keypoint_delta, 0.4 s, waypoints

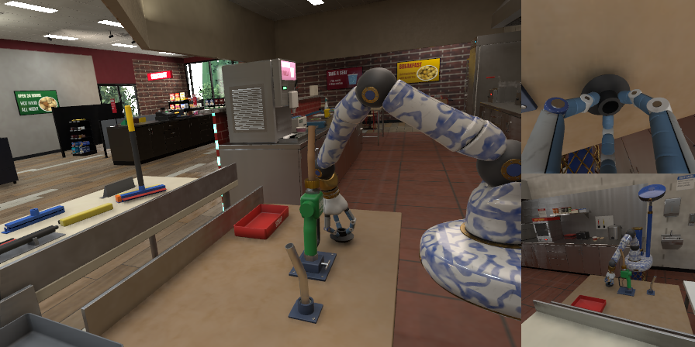R 247 486 1061, 24 96 15, 82 -29 49, 31, tips 0 -22 145, 22 12 146, -20 11 146. Base. Camera 527, -2 24 97, 100 8 0

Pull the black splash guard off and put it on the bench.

R499507499513496508488505493t500508496i486494494m513496494 B500500500
